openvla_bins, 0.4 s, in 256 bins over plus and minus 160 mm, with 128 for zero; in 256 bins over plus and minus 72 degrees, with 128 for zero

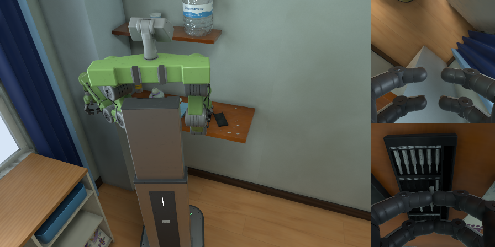R 145 -78 1971, 10 54 84, -99 -5 15, 0, tips 18 -8 130, 18 6 130, -18 6 130, -18 -6 130. L -601 -74 1817, 5 79 62, -95 22 -22, 14, tips 18 15 131, 18 -14 130, -18 -14 130, -18 15 130. Base. Camera 2093, -4 -79 -61

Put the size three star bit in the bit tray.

129 130 130 128 128 128 0 128 128 128 128 128 128 128 128 128 128 128 128 128 128 128 128 128 128 28 128 128 128 128 128 128 128 128 128 128 128 128 128 128 128
